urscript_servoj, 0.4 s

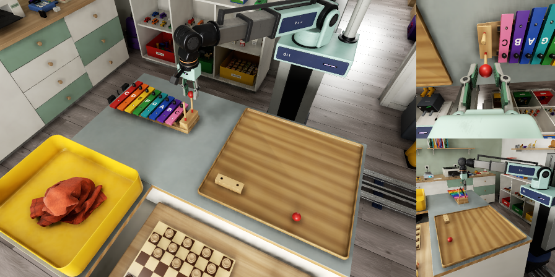R joints 29 97 113 113 0 -97 154, 648 -325 155, 0 0 -100, -4 -100 0, 33. Torso joints 607. Camera 1326 92 812, -58 -29 -76, -45 89 0
servoj([0.4987, 1.6967, 0.113, 0.113, 0.0040, -1.6941, 2.6808])
rq_move(167)
set_torso([0.607])

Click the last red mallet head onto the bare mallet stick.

servoj([0.4972, 1.7141, 0.113, 0.113, 0.0040, -1.7110, 2.6823])
rq_move(158)
